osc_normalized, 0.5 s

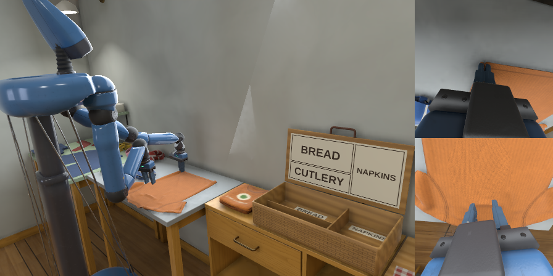R 351 -46 887, 14 0 -99, 33 -94 5, 37. L 672 87 819, 0 0 -100, 4 -100 0, 4. Base. Camera -411 -1437 1547, 63 73 -27, 74 -67 -7

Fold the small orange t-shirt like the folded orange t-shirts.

[0.000, 0.000, 0.000, 0.000, 0.000, 0.000, 0.22, -0.008, 0.017, 0.002, 0.000, 0.001, 0.071, 1.00, -0.012, 0.165, -0.073]
